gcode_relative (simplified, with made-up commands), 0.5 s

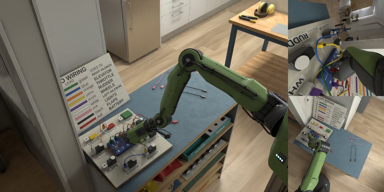R 510 -507 936, 18 -66 -73, 96 29 -2, 4, tips 14 34 124, 16 61 125, 6 44 69, -10 41 62. Base. Camera 733 317 1941, -26 -71 -66, -92 38 -4

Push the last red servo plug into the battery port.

G91 G1 X-3.6 Y2.6 Z8.7 A-0.4 B-1.0 C0.7 S9.3
M100 (thumb) -0.4 -0.3 -0.2
M100 (index) -0.9 -0.3 -0.1
M100 (middle) 0.1 0.3 3.3
M100 (ring) 0.0 0.1 1.0
